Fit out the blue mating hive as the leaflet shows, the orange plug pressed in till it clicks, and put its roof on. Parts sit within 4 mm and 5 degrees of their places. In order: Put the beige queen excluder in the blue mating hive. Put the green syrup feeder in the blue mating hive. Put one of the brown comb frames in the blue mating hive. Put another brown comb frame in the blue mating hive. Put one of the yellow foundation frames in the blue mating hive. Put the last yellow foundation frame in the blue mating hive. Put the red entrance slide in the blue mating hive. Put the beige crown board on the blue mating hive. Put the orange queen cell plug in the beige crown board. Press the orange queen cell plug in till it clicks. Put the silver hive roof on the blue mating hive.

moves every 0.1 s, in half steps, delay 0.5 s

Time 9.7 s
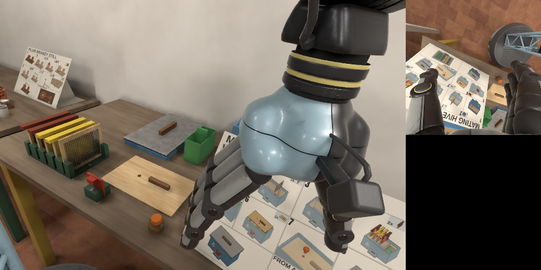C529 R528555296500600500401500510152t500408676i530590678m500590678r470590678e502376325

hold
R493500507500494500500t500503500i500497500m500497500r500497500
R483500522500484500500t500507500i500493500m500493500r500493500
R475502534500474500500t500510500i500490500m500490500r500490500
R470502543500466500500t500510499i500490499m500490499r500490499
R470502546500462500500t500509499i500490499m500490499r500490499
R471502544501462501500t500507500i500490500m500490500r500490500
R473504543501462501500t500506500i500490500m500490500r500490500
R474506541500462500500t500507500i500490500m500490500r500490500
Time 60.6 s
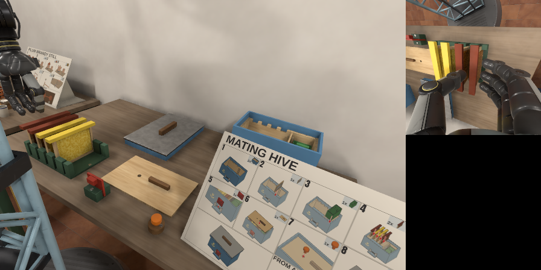C529 R367587424526596486415529544031t500472675i530527678m500526678r470526678e319411448

hold
Rt500499501
hold
Rt500500501i500498500m500498500r500498500
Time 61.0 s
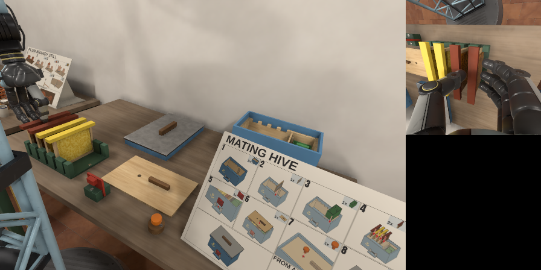C529 R368594423526596486415529544031t500472675i530527678m500526678r470526678e319419449

Rt500503500i500495500m500494500r500495500
Rt500505500i500495500r500495500
Rt500505500i500495500m500494500r500495500
Rt500501500i500495500m500494500r500495500
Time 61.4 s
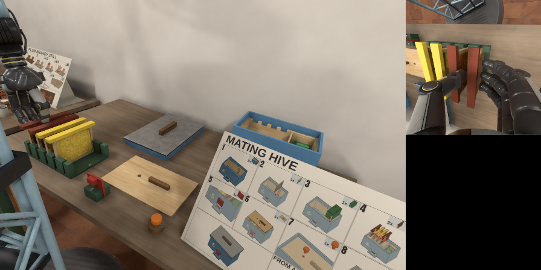C529 R369595423526596486415529544030t500473676i530527678m500526678r470526678e319420449

Rt500499500i500495500m500499500r500499500
Rt500506498i500498499m500497498r500498499
Rt500518493i500494497m500492496r500493497
Rt500528488i500489495m500487495r500487495
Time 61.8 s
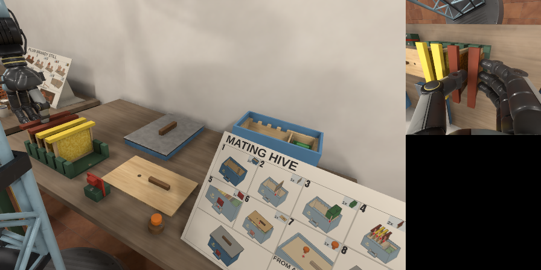C529 R369595423526596486415529544022t500476676i530522678m500521679r470521678e319420449

Rt500528487i500486495m500485495r500485495
Ri500486495
Rm500484495
Rt500526488m500484494r500485494
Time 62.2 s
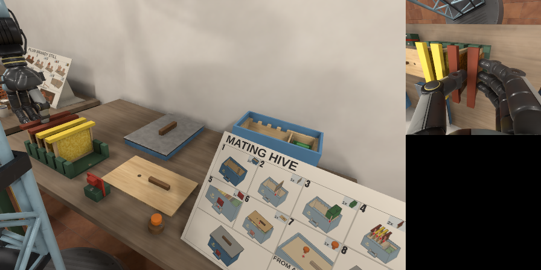C529 R369596423526596486415529544020t500477676i530520678m500520678r470520678e319420449

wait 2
R501470499
R501442499
R500426500
R503422500
R501410501
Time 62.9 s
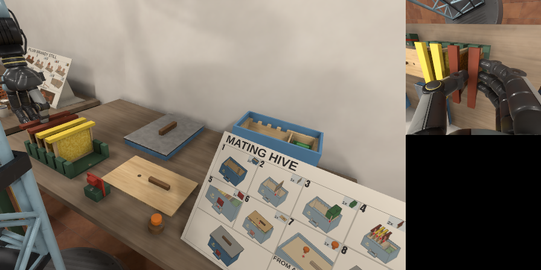C529 R369596423525596487415529544018t500479675i530520678m500520678r470520678e319420450

R500402500
R503412500500502497500
R513430501500506497500
R536448505500514500500
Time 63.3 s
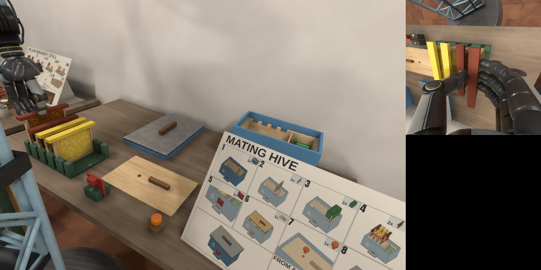C529 R369581423525596487415528544017t500479675i530520678m500519678r470519678e321405447

R561460509500522500500
R581470511500528500500
R587474510500532500500
R586478509499534501500
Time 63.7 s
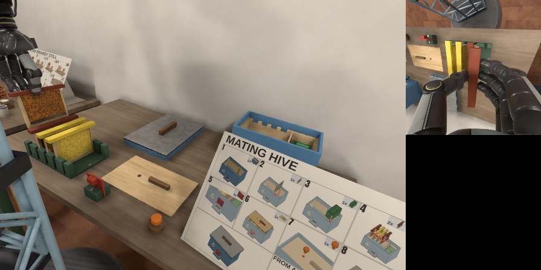C529 R370563423526596487416529546017t500480675i530520678m500520678r470519678e326385441

R583482509500534500500
R581486508500534500500
R578486508500534500500
R578486508501534501500t500524489i500485494
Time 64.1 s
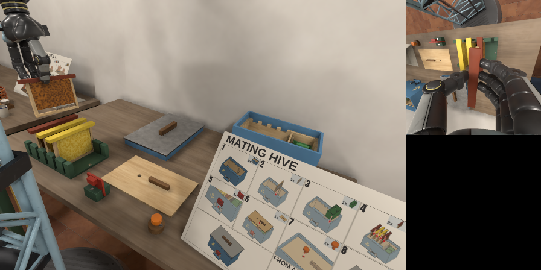C529 R383557425523596483424528559017t500480675i530520678m500520678r470519678e347377450

R581488508503536500500
R581488508501538499500
R577488510500538500500
R577490510501536501500
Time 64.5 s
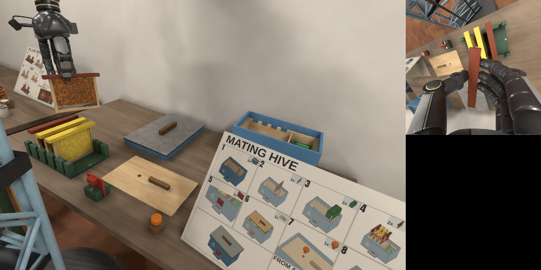C529 R400553427517596478441528576016t500480674i530520678m500520678r470519678e374373457

R577490507501536501500
R574490507500538500500
R573490508501538499500
R573492508503538500500e585492468
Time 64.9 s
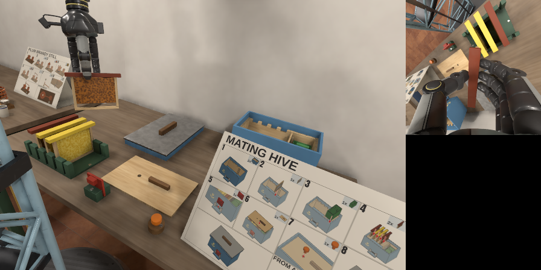C529 R419550429509596475467527590017t500480675i530520678m500520678r470519678e401369457

R571492507503538500500e580494467
R571492507501538499500
R571494507501538499500
R570494509501538501500
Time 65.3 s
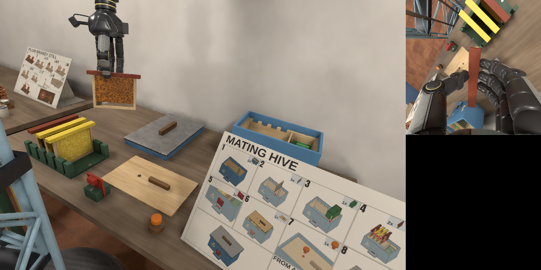C529 R436548431502596474493526596017t500480675i530520678m500520678r470519678e424366452

R570494506501536501500
R570494506501536499500
R570494506501538499500
R568494507501538499500
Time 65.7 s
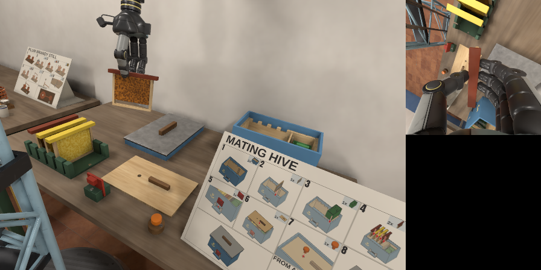C529 R449547432496597475517525595017t500480675i530520678m500520678r470519678e440365445

R570494506501538499500
R570494506501538499500
R570494506501538499500
R570496506501536499500
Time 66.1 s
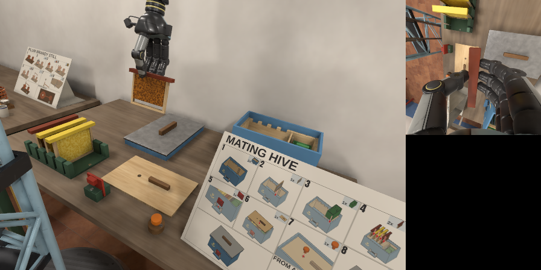C529 R464546434489597478543524587017t500480675i530520678m500520678r470519678e453365437

R571496507501536499500
R571496507501538499500
R573496506501538499500t500523490m500483494r500485494
R573496506501538499500
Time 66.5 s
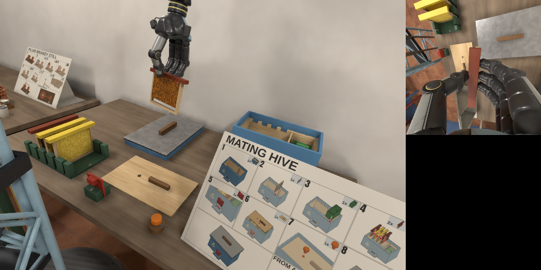C529 R479545436484597483566524571017t500480675i530520678m500520678r470519678e462367432

R574498507501538499500
R574498507501538499500
R577498507500538497500
R577498507500536497500
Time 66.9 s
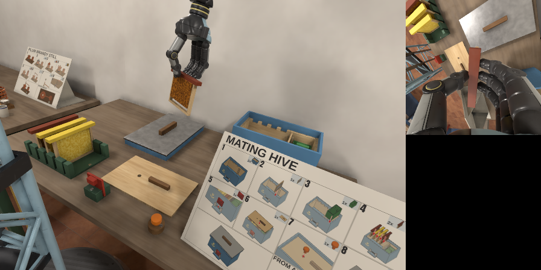C529 R496544438480597489585523548017t500480675i530520678m500520678r470519678e470369427

R580500507501536499500
R583500506501538499500
R584502508500538497500
R588502509500538497500
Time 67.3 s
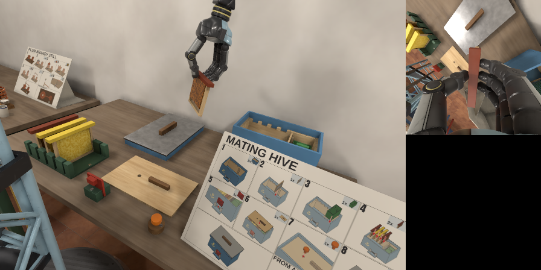C529 R512544439479598495595522522016t500480675i530520678m500519678r470519678e476374425

R590504510500538497500
R597506508501538496500
R601512507501538496500
R597516508501534499500
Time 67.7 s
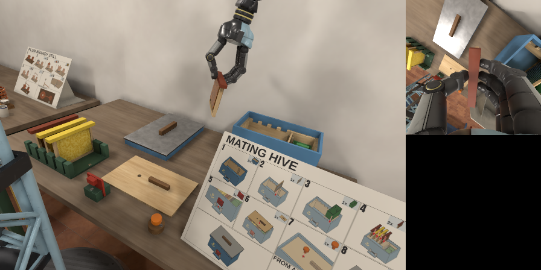C529 R530544441479598501598521494016t500480675i530520678m500519678r470519678e482380423

R583520509501528499500
R561518506500520497500
R530508503
R507500501
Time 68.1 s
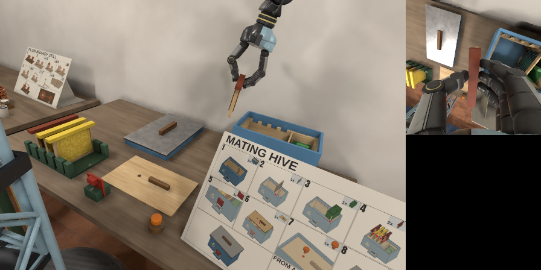C529 R548545443481598506593520470016t500480675i530520678m500519678r470519678e489390422

R497498500501500499500
hold
hold
hold
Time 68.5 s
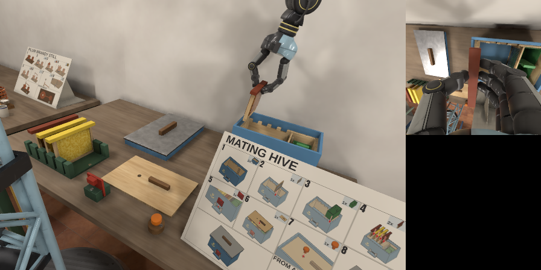C529 R564549445483598509586519454016t500480675i530520678m500519678r470519678e494400422

hold
hold
R501524501499500501500
R500550503
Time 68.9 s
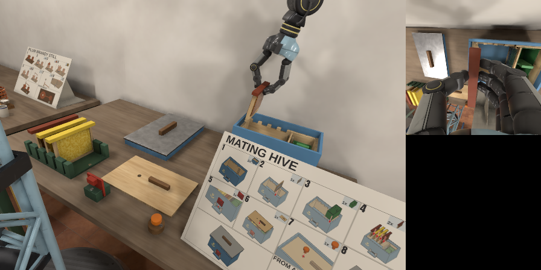C529 R564549445484598510587519454016t500480675i530520678m500519678r470519678e494400421

R499574501500500503500
R501582501503500505500
R501590499505500510500
R503586500506500511500e532596483
R503572500508500509500e523578480
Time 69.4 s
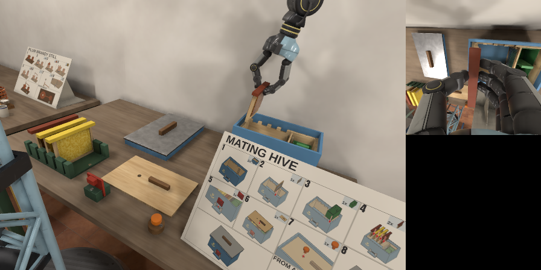C529 R564552445483598509586519453016t500480675i530520678m500519678r470519678e496405422

R500552500506502505500
R499538499506502505500
R497532500505500507500
R499526501506500508500
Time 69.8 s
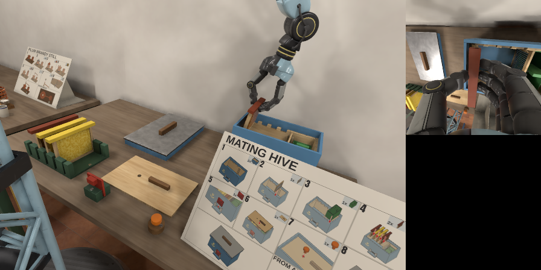C529 R564573445476597511585526454016t500480675i530520678m500519678r470519678e502423419

R497520503506500511500
R497516500506500511500
R496514502506500508500
R496510502
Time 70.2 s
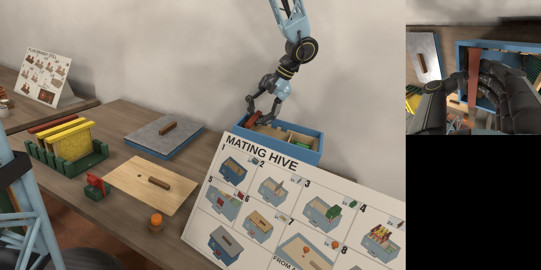C529 R564581445472595515583532455017t500480675i530520678m500519678r470519678e505434416

hold
hold
R500498500t500519492i500489496m500488495r500490496
R501496499t500507498i500496499m500496499r500496499
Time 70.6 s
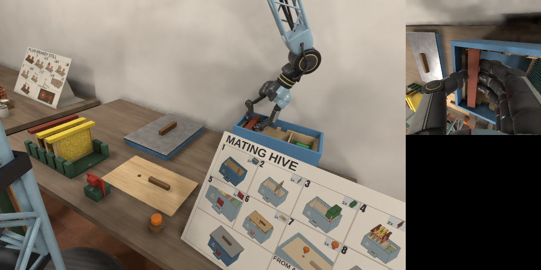C529 R564586446466592518581539457017t500479675i530519677m500519678r470519677e507442412

R501496499t500499500i500501500m500501500r500501500
R501494499
R501496499t500500499i500501500m500501500r500501500
Rt500500499i500501500
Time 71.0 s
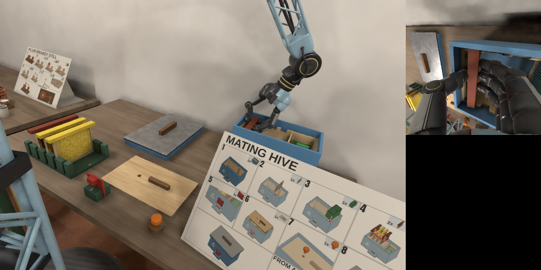C529 R564587446465592519581539457017t500478676i530519677m500519678r470518677e507443412

Rt500499500i500502500m500502500r500502500
R500500500t500498500m500504500
Ri500502500m500503500r500503500
Rr500502501
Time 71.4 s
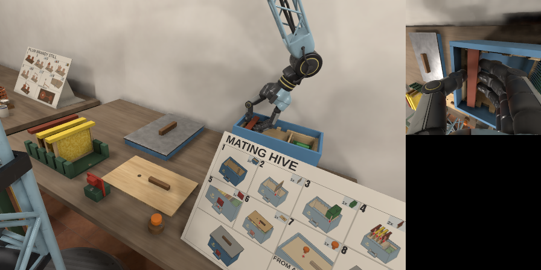C529 R564586446465592519581540457022t500476676i530520677m500520678r470520677e508442411

Rt500499500i500502501
hold
hold
hold
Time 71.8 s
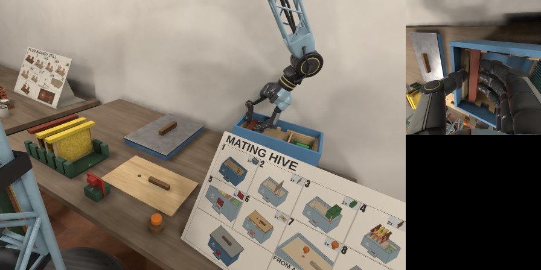C529 R564586446465592519581540457025t500475676i530522677m500523678r470522677e508443411

hold
R500472500t500498500i500502500m500502500r500502500
R500444500
R496432502497502500500t500498500m500502500r500502500
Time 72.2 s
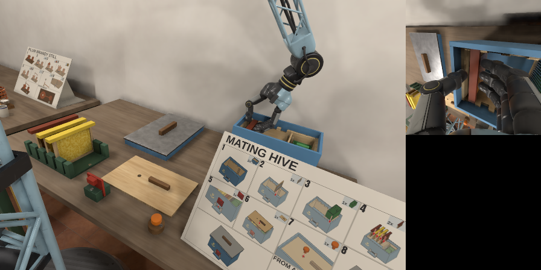C529 R564586446465592519581540457026t500474676i530524678m500524678r470524678e508443411

R484440500494504500500
R460450502487506502500
R435460504482508505500
R410474505478508504500
